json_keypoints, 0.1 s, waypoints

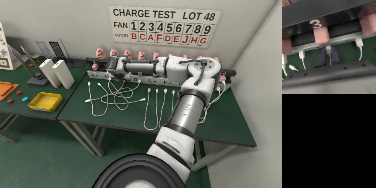R 830 79 817, 51 -9 -85, -18 -98 -1, 15. Base. Camera 247 -3 1344, 66 -2 -75, -4 -100 0
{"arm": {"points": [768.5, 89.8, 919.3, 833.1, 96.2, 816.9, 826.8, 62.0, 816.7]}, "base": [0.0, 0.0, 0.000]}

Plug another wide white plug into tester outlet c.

{"arm": {"points": [776.6, 88.0, 918.2, 841.4, 87.1, 816.6, 837.8, 67.1, 816.6]}, "base": [0.2, -0.4, 0.000]}
